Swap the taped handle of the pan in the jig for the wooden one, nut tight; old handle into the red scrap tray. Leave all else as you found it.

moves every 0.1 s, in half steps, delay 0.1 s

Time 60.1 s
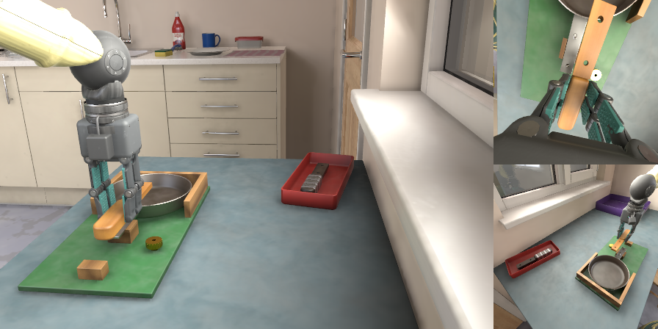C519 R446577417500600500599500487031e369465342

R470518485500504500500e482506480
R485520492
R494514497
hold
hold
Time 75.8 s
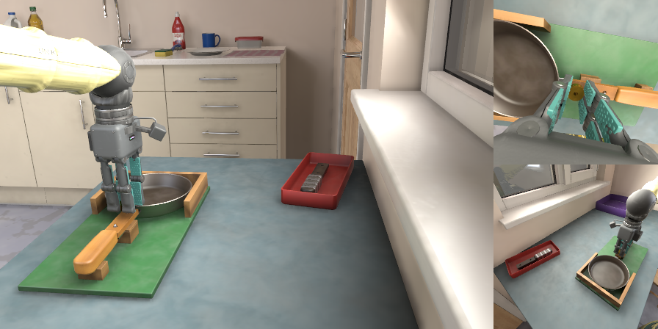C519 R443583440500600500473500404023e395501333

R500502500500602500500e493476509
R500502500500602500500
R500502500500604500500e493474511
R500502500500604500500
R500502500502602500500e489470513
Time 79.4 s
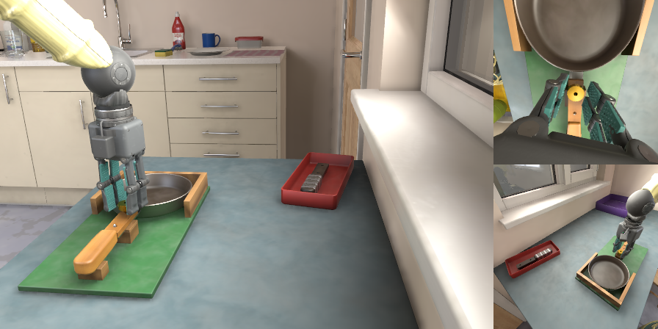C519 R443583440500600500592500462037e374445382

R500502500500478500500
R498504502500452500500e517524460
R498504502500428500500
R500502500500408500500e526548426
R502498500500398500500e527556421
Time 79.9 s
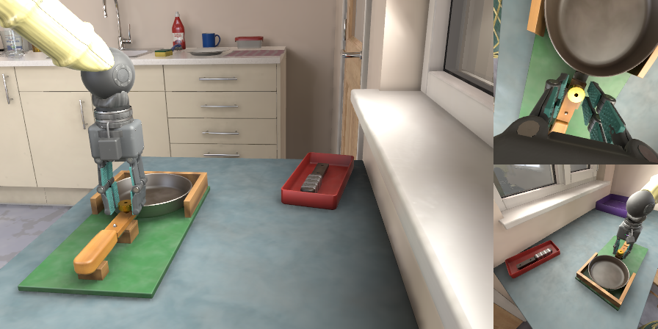C519 R443584440500600500600500504037e377449375

R502500498500398500500e526556428
R500500500500398500500e523556436
R498500502500398500500e523556442
R500500500500398500500e522554446
R500500500500398500500e521552452
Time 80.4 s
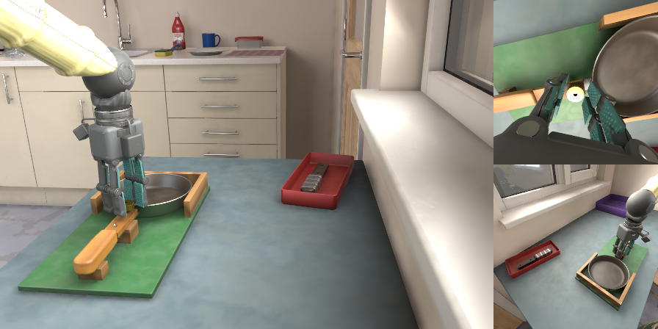C519 R443584440500600500551500586037e383465356

R500500500500398500500e519550458
R500500502500400500500e518548464
R500500502500398498500
R500500500500398498500e515544472
R498498500498398500500
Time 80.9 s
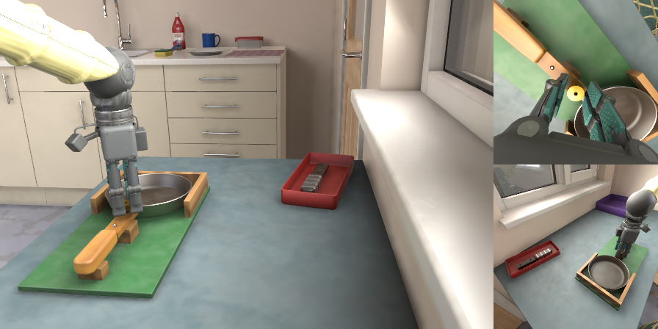C519 R443584440500600500456500590037e388478344

R500500500498398500500e515540477
R500500502500398500500
R500500500500398500500e512538481
R500500500500398500500
R500500502500398500500e510534485
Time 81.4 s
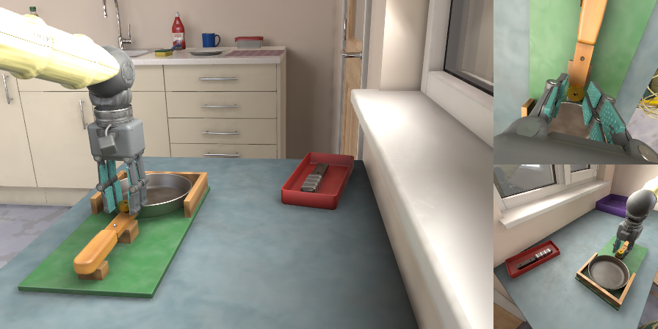C519 R443584440500600500401500513037e392489338

R500498502500398500500
R500500500500398500500e510532487
R500500500498398498500
R500500500500398498500e509528491
R498500502500398500500
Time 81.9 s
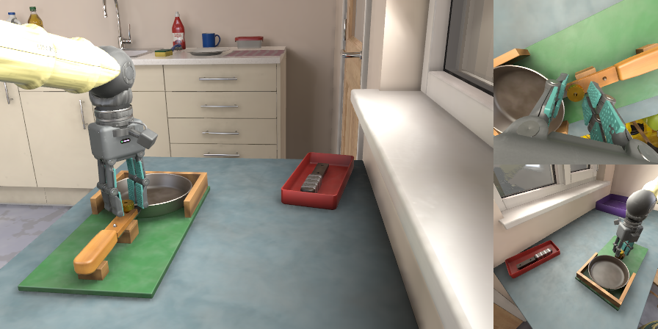C519 R443584440500600500434500425037e394497334

R500500500498398500500e509528491
R500500500498406500500
R500500500500418500500
R500500502500438500500
R500500502500460500500e504512496
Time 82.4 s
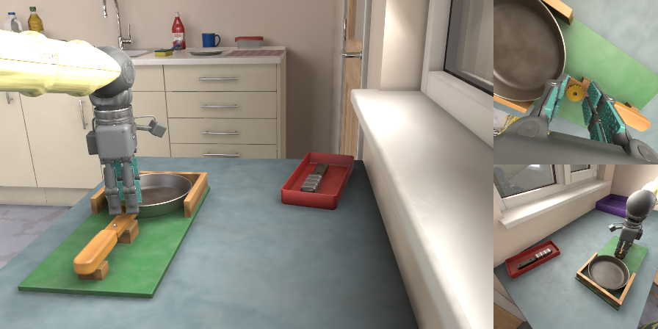C519 R443584440500600500510500400037e396504332

R500500500500478500500
hold
hold
R500498502500500500482
hold
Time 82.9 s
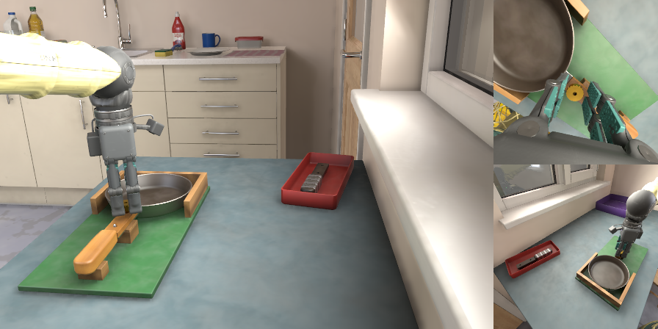C519 R443584440500600500529500404037e396505331

hold
hold
hold
R498500502500500500495
hold
hold
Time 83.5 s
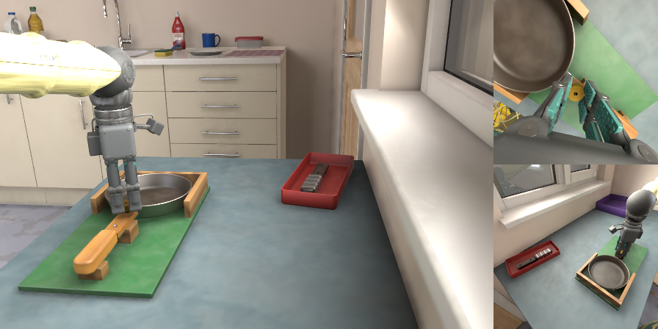C519 R443584440500600500529500404023e396505331

R500500500500526500500
R500500500500556500500
R500500502500580500500e497486506
R500500502500594500500
R500502500502600500500
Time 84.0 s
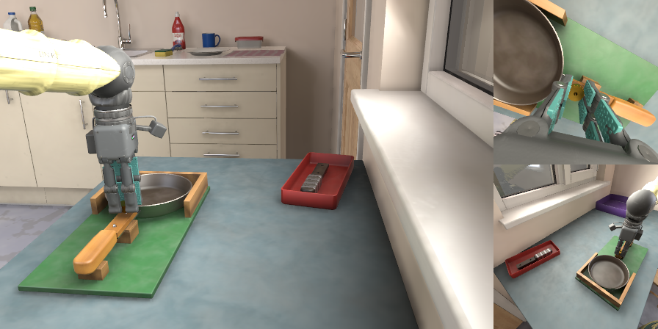C519 R443584440500600500492500400023e396503332

R500502502500602500500e493478507
R500502502500604500500
R500502500502602500500e491474509
R500502500500602500500e493474509
R500502500500602500500
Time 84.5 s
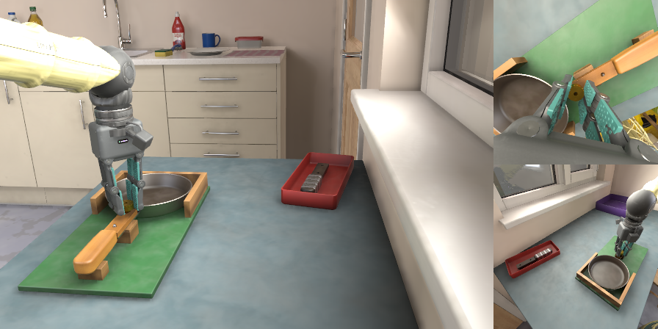C519 R443584440500600500413500451023e394496335

R500502502502602500500e490470513
R500502502500604500500e490470515
R500502500500602500500
R500502500500602500500e488466519
R500502500500602500500
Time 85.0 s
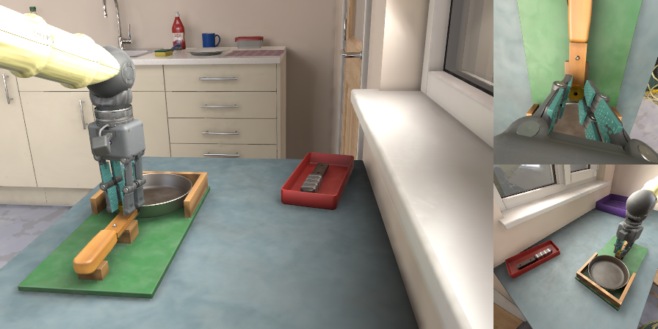C519 R443584440500600500411500546023e391487339

R500502500500604500500e489462523
R500502502500602500500
R500502502500602500500e487458529
R500502502500604500500
R500502502500602500500e482454536
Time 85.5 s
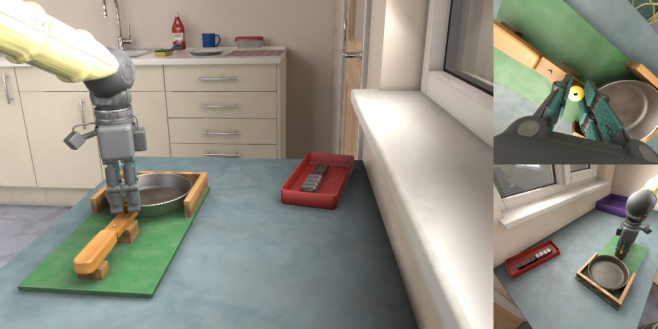C519 R443584440500600500490500599023e388476346

R500502502500602500500
R500502500500602500500e481450546
R500504500500602500500
R500504502500602500500e479448558
R500504502500604500500
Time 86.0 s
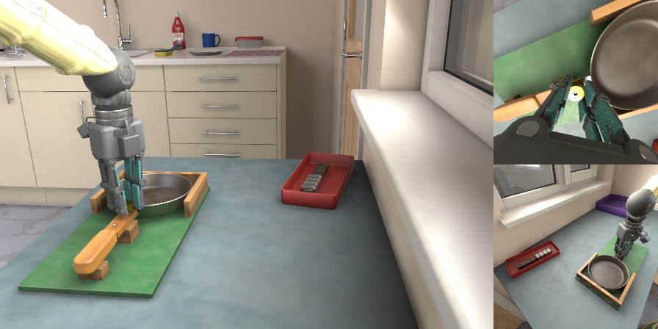C519 R443583440500600500577500563023e382462358

R500504502500602500500e478448568
R498504502500590500500
R498504500500578500500e481460564
R498504500498558500500
R498504500498538500500e494484534
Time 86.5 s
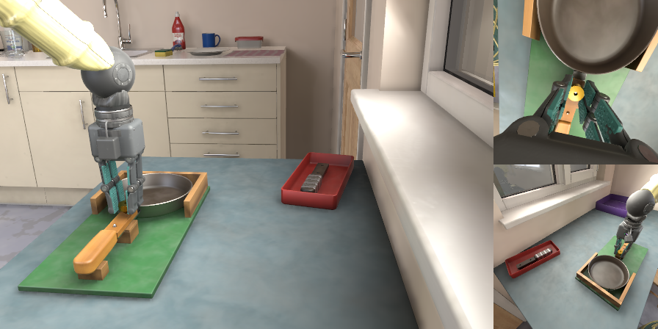C519 R443583440500600501599500486023e376449376

R498504500500518500500
hold
hold
R500500500500500500500
hold
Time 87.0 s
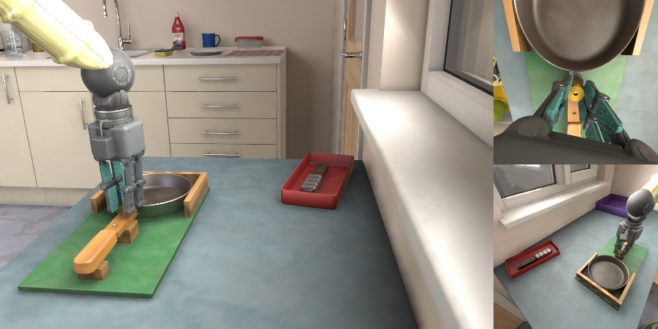C519 R443583440500600500592500462023e375447379

hold
hold
R500500502500498500514
hold
hold
hold
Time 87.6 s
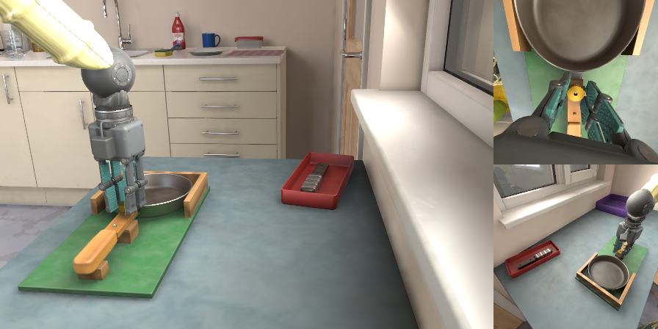C519 R443583440500600500592500462029e375447380

R500500500500490500500
R498502500500466500500
R498504500500440500500e517530452
R500502500498416500500e526544432
R500500500498402500500
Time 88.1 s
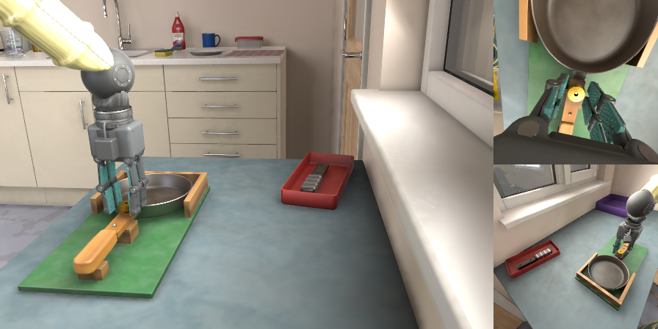C519 R443584440500600500598500479037e377450374

R500500500500398500500e524554430
R500498502500398500500e524560430
R500500500500398500500
R500500500500398500500e522554448
R500498502500398500500
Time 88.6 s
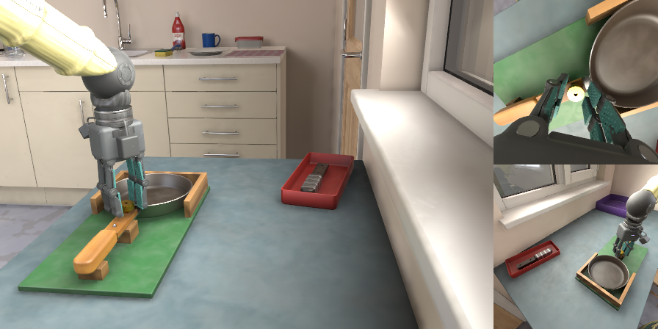C519 R443584440500600500567500574037e383465356

R500500500500398500500e521552458
R500500500500398500500
R500500500500398500500e516548466
R500500502498398500500
R500502500498398500500e515542474
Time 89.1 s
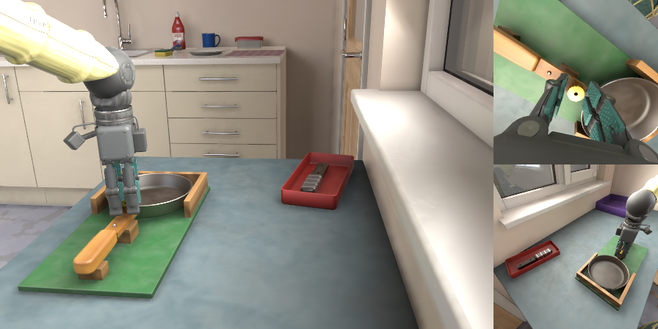C519 R443584440500600500475500597037e388478344

R500500502500398500500
R500500500500398500500e511538475
R500500500500398500500
R500500500500398500500e510536481
R500500502500398500500
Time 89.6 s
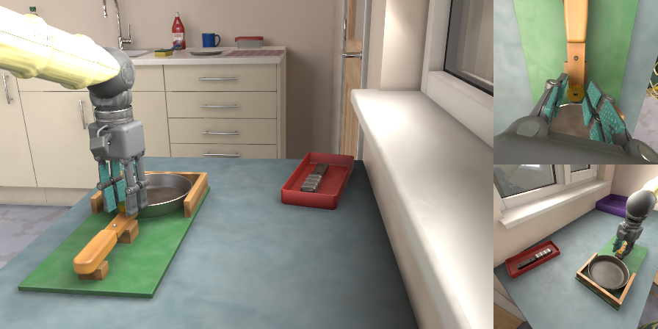C519 R443584440500600500405500533037e392489338

R500500500500398500500e510532485
R500498502500398498500
R500500500500398498500e508530487
R498500500498398500500
R500500500498398500500e509528491
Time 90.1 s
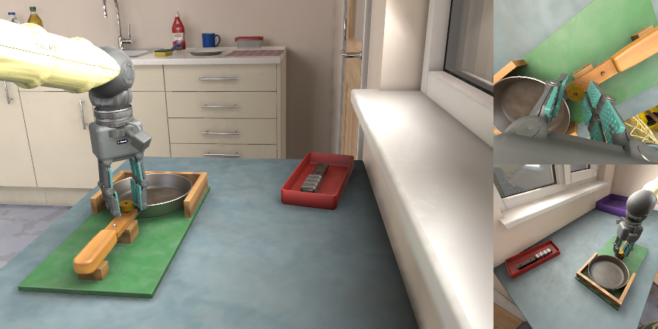C519 R443584440500600500421500439037e394498334

R500498502500398500500
R500500500500402500500e507526491
R500500500500412500500
R500502502500428500500
R500500502500448500500
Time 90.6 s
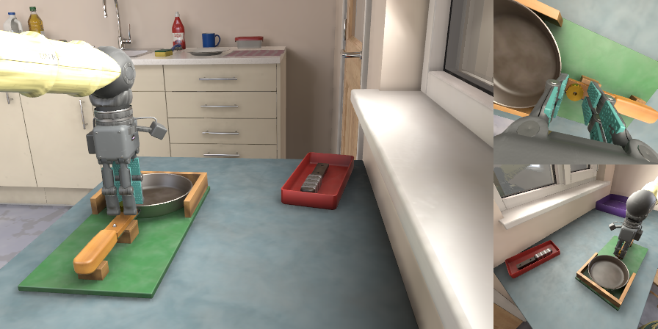C519 R443584440500600500502500400037e396504332

R498500500500468500500e500510496
R500500500500486500500
hold
R500498502
R498498502500500500483
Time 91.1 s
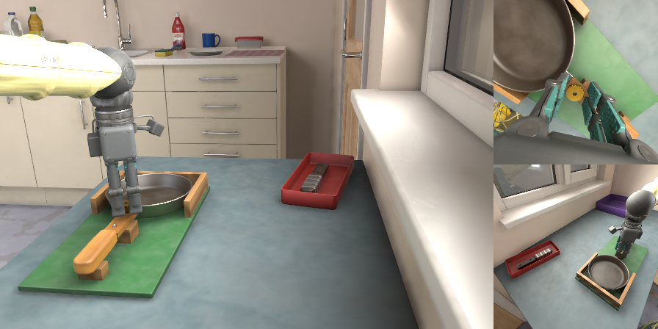C519 R443584440500600500530500404037e397506331

hold
R500500500
hold
hold
R500500500500502500495
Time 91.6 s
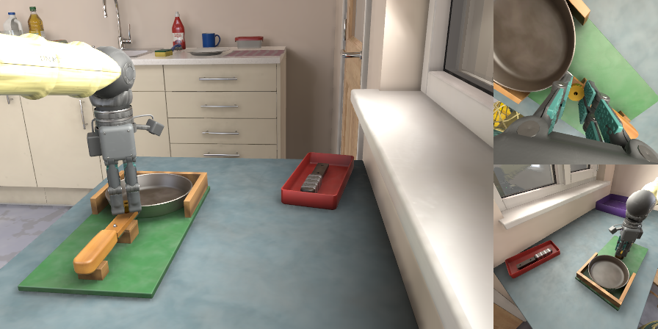C519 R443584440500600500530500405023e397506331

hold
hold
R500500500500526500500
R500500500500554500500e498490504
R500500502500578500500
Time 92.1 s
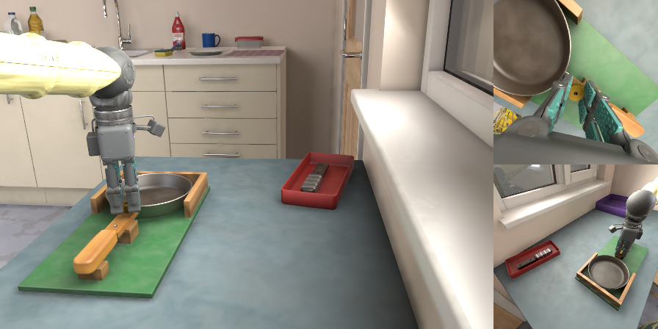C519 R443584440500600500515500401023e396505331

R500500502500596500500e495480508
R500500502500602500500
R500500500500602500500e493478507
R500500500500602500500
R500500500500602500500e493474509
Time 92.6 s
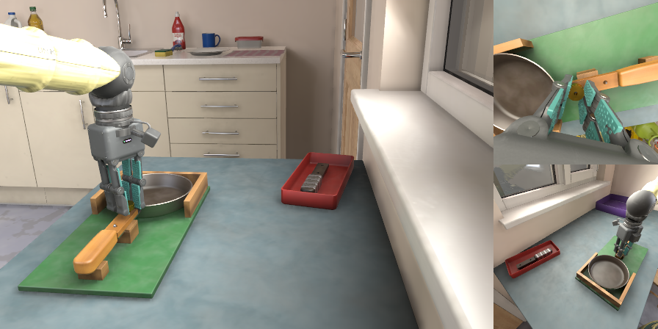C519 R443584440500600500431500428023e395500333

R500500500500602500500
R500500502500602500500e493472511
R500502502500604500500
R500502500502604500500e490470515
R500502500500602500500
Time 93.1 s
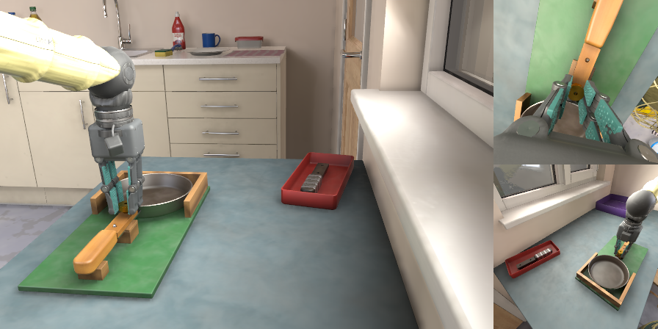C519 R443584440500600500402500519023e393491337

R500502500500602500500e490468517
R500502502500602500500
R500502502500602500500e488464521
R498502502500602500500
R500502502500602500500e487460525
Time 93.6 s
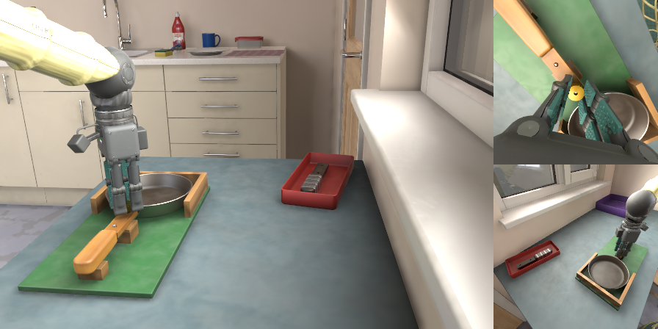C519 R443584440500600500461500592023e390482342

R498502502500602500500
R498502502502602500500e484454534
R498502502500602500500e482454536
R498502502500602500500
R498502502500602500500e481450548
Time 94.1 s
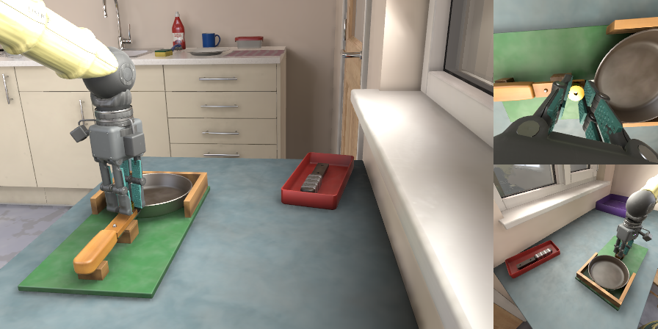C519 R443584440500600500556500583023e385469351

R498502502500602500500
R498504502500602500500e479446562
R498504502500602500500
R500504502500592500500e481454566
R500504502500578500500
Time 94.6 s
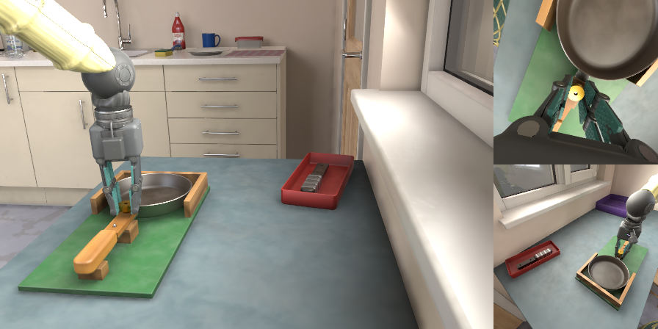C519 R443584440500600500600500500023e379455367

R500504502500556500500e489472547
R500504502498538500500
R500504502498518500500
hold
R500504500500500500500
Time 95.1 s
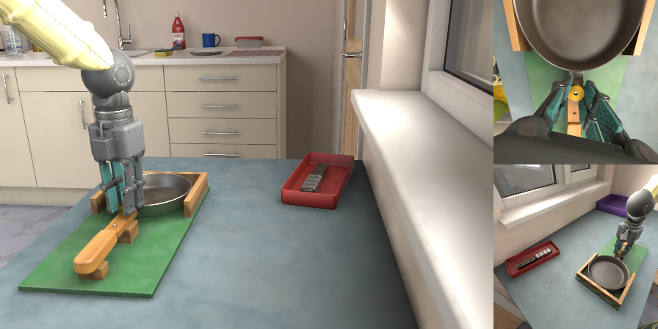C519 R443584440500600500592500462023e376448378

hold
R500500500
hold
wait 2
R500500502500500500514
hold
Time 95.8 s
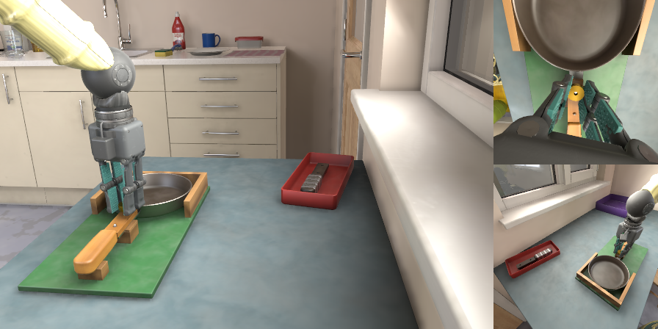C519 R443584440500600500592500462023e376448378

hold
hold
R500500500500498500500
R500500500500478500500
R500502500500452500500e514524461
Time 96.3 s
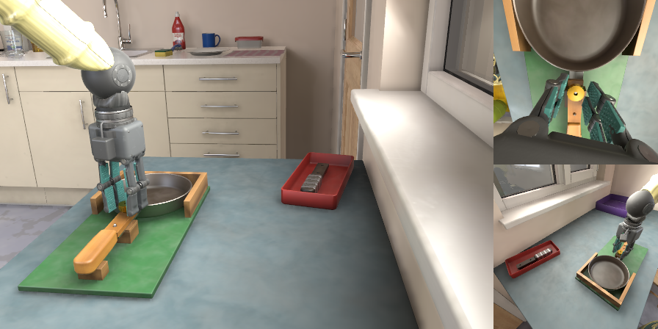C519 R443584440500600500593500464037e376448378

R498502500500426500500e521538442
R500502500500408500500e524548432
R500500502500400500500e526554430
R500500502500398500500e525556434
R500500500500398500500e523556440
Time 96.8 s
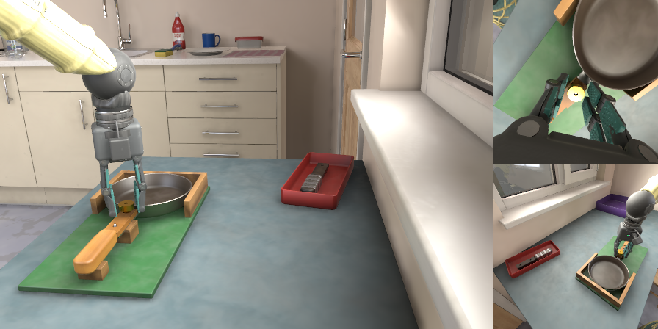C519 R443584440500600500594500533037e381458363

R500500500500398500500e522554446
R500500500500398498500e519552452
R500500500500398498500e517550458
R500500500498398500500e518550464
R500500502498398500500
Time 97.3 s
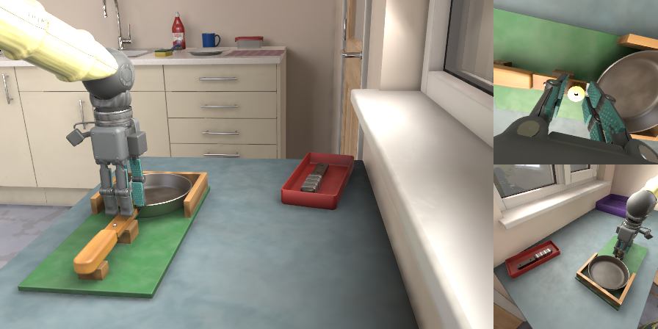C519 R443584440500600500514500599037e387473348

R500500502500398500500e515544472
R500498500500398500500
R500500500500398500500e515542475
R500500500498398500500
R500500500498398500500e512536481
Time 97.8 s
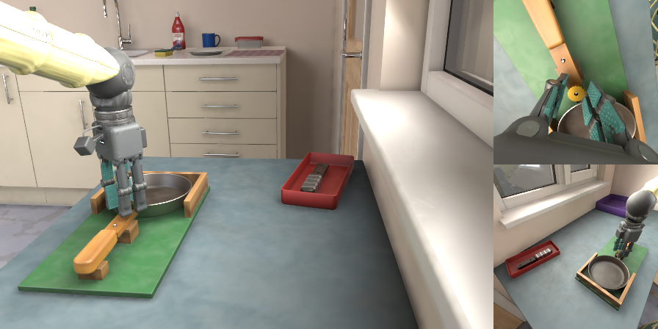C519 R443584440500600500425500567037e391485340

R498500502500398500500
R500500500500398500500e510536483
R500500500500398500500
R500500500500398500500e510530487
R500500502500398500500
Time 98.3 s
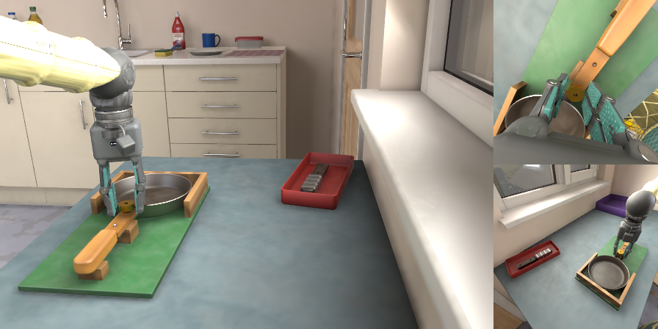C519 R443584440500600500403500474037e393494335

R500500502500398500500e509528489
R498500500500398500500
R500500500498398498500e507526491
R500500502500398498500
R500500500500406500500
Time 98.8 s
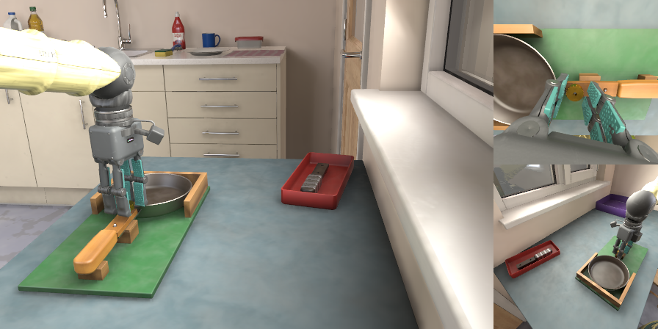C519 R443584440500600500468500405037e396502333

R500500500500418500500e505520494
R500498502500438500500
R500500500498458500500
R498500500498478500500
R500500502500494500500
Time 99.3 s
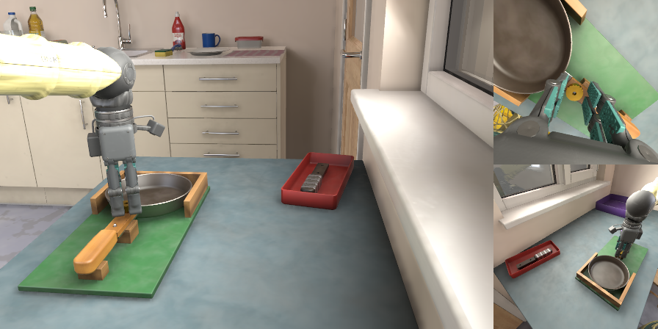C519 R443584440500600500528500404037e397506331

hold
R500500500500500500483
hold
hold
hold
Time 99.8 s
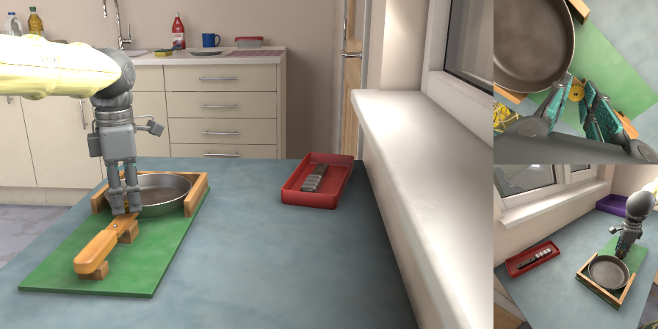C519 R443584440500600500530500405023e397506331

hold
R500498502500500500495
hold
hold
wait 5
R498498502500528500500e500500498
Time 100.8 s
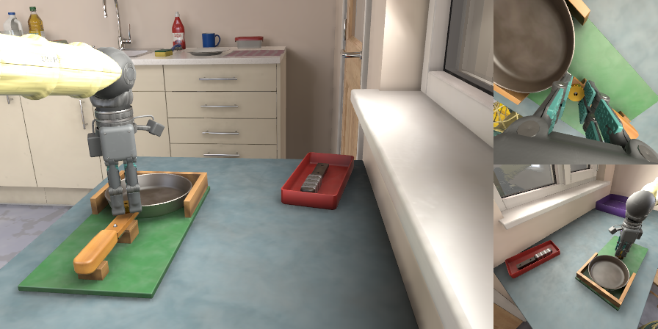C519 R443584440500600500530500405023e397506331

R498498502500556500500
R500498500500578500500
R500498500502594500500e491480505
R500498502502602500500
R500498502502602500500e493478507
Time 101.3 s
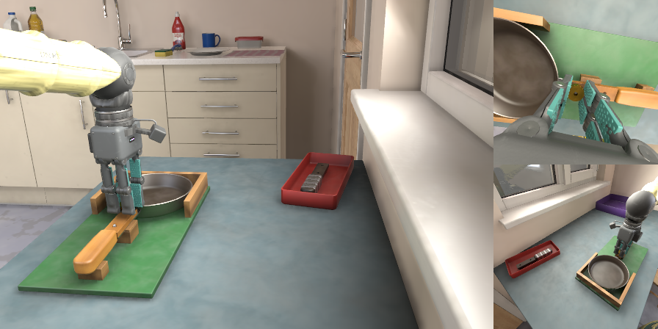C519 R443584440500600500473500404023e396502332

R500498502500602500500
R500498500500602500500e493478507
R500498500502602500500
R500498500502604498500e489474509
R498498502500604500500
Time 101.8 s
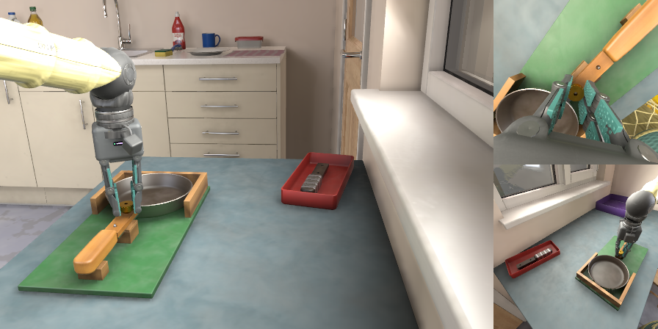C519 R443584440500600500402500479023e394495335

R500498502500602500500e490470513
R500498502500602500500
R500498500500602500500e488468515
R498498502500602500500
R500500502500602500500e486460519
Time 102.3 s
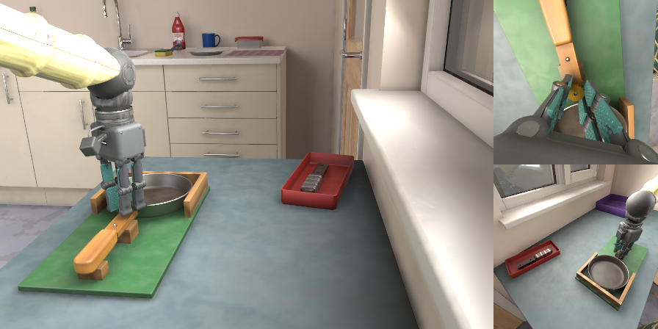C519 R443584440500600500429500570023e391487340

R500498502500602500500e487462523
R500498502500602500500
R500500500500602500500e485456528
R498500500500602500500e485458530
R498500500500602500500e482454536
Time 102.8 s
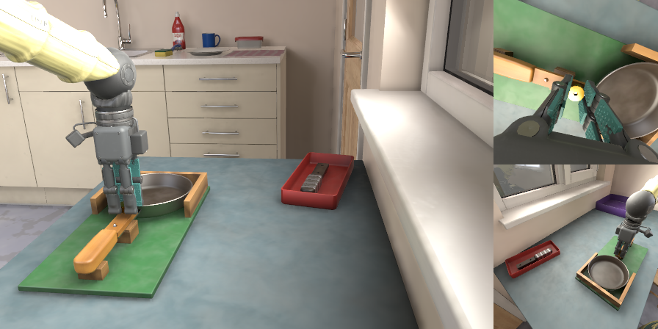C519 R443584440500600500519500598023e388475347

R500500502500604500500e481452542
R498500502500602500500
R498500502500602500500e478446552
R498500502500602500500
R498500500500600500500e477448564
